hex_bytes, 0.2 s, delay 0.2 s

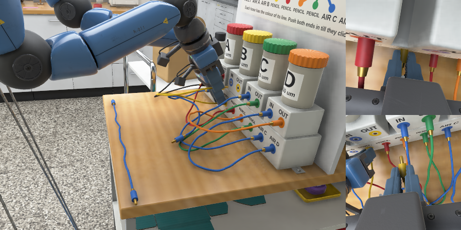R 124 262 697, 48 84 26, 26 14 -95, 11. L 164 363 827, 49 87 8, 26 -7 -96, 11. Base. Camera 415, 2 46 89, 100 -5 0

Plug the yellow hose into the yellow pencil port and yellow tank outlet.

800800800800800800FFF7B87FD7D8800800800FFF8058007FF
